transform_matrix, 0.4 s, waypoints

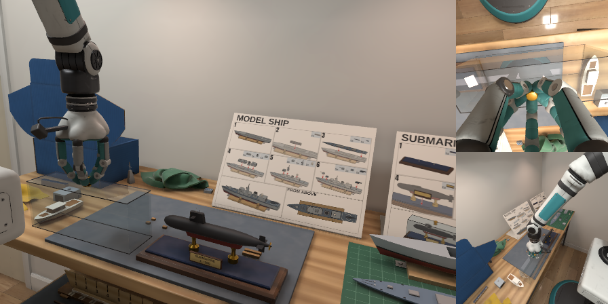R 447 131 160, 0 0 -100, 83 56 0, 12, tips 0 -14 147, 13 -4 147, 8 11 147, -8 11 146, -13 -5 146. Camera -43 -455 421, 87 43 -26, 45 -89 5
matrix: -0.564 0.826 0.001 0.447 0.826 0.564 0.000 0.131 0.000 0.001 -1.000 0.160; gripper: 0.012; thumb: 0.000 -0.014 0.147; index: 0.013 -0.004 0.147; middle: 0.008 0.011 0.147; ring: -0.008 0.011 0.146; little: -0.013 -0.005 0.146

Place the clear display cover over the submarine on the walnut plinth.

matrix: -0.564 0.826 0.001 0.451 0.826 0.564 0.000 0.103 -0.001 0.001 -1.000 0.234; gripper: 0.022; thumb: 0.000 0.012 0.128; index: -0.022 0.007 0.117; middle: -0.013 -0.019 0.118; ring: 0.013 -0.017 0.118; little: 0.019 0.006 0.119
